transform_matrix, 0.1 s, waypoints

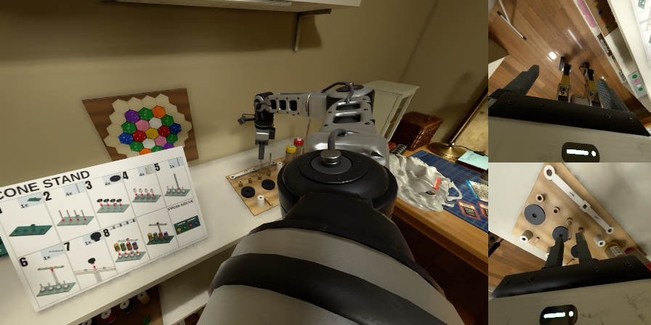R 267 -675 139, 0 0 -100, 27 -96 0, 24. L 340 149 309, 0 0 -100, 0 -100 0, 110. Base. Head -66 35. Camera 76 -80 539, 33 -74 -58, -91 -41 0
right matrix: 0.964 0.267 0.001 0.267 0.267 -0.964 -0.001 -0.675 0.000 0.001 -1.000 0.139; gripper: 0.024
left matrix: 1.000 0.000 0.000 0.340 0.000 -1.000 0.000 0.149 0.000 0.000 -1.000 0.309; gripper: 0.110
base: 0.000 0.000 0.000
head: -1.148 0.619

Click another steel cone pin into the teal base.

right matrix: 0.966 0.258 0.000 0.267 0.258 -0.966 0.001 -0.675 0.000 -0.001 -1.000 0.102
left matrix: 1.000 0.000 -0.001 0.340 0.000 -1.000 0.001 0.149 -0.001 -0.001 -1.000 0.309
head: -1.146 0.619
